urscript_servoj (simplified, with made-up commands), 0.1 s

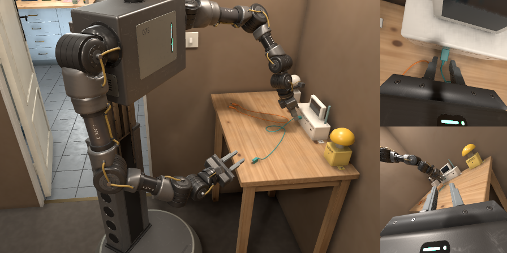R joints 3 5 -38 73 -31 28 21, 397 106 89, 39 91 17, 87 -29 -40, 30. L joints 71 65 -118 86 -28 -26 -39, 494 589 53, 37 25 -89, 57 -82 0, 30. Torso joints 868. Base. Camera 721 -839 849, -41 74 -53, 87 49 0
right: servoj([0.0572, 0.0898, -0.6701, 1.2798, -0.5369, 0.4856, 0.3617])
right: rq_move(186)
left: servoj([1.2474, 1.1375, -2.0621, 1.5026, -0.4872, -0.4615, -0.6810])
left: rq_move(186)
set_torso([0.868])
set_base([0.000, 0.000, 0.0000])

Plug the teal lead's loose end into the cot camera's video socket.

right: servoj([0.0566, 0.0903, -0.6699, 1.2811, -0.5368, 0.4845, 0.3619])
left: servoj([1.3119, 1.2004, -2.0538, 1.6555, -0.5800, -0.5147, -0.7066])
set_base([0.000, 0.000, -0.0002])
